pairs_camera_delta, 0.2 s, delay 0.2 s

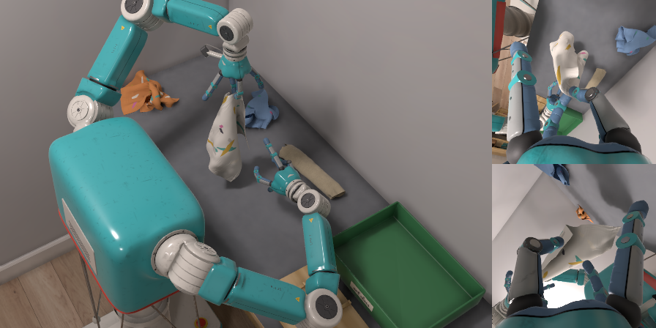R 59 3 1759, -56 -49 67, -82 42 -38, 44, tips 0 -29 123, 90 0 114, 0 29 123, -95 0 110. L -30 -195 1668, -2 66 75, -33 -71 62, 0, tips 0 -1 121, 83 0 119, 0 -14 122, -75 0 122. Base. Camera 1484, 2 -65 -76

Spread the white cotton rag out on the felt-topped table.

R: position x=-5 y=-7 z=+3 rotation rx=+3.7 ry=-2.2 rz=+1.9 grip=+1 thumb thumb_x=+0 thumb_y=+0 thumb_z=+0 index index_x=+4 index_y=+0 index_z=-4 middle middle_x=+0 middle_y=+0 middle_z=-1 ring ring_x=-2 ring_y=+0 ring_z=-2 | L: position x=+0 y=+0 z=+0 rotation rx=+0.6 ry=-7.3 rz=-8.2 thumb thumb_x=+0 thumb_y=-13 thumb_z=-9 index index_x=+2 index_y=+0 index_z=-2 middle middle_x=+0 middle_y=+22 middle_z=-13 ring ring_x=+0 ring_y=+0 ring_z=+0 | base forward=+0 left=+0 turn_left=+0.0
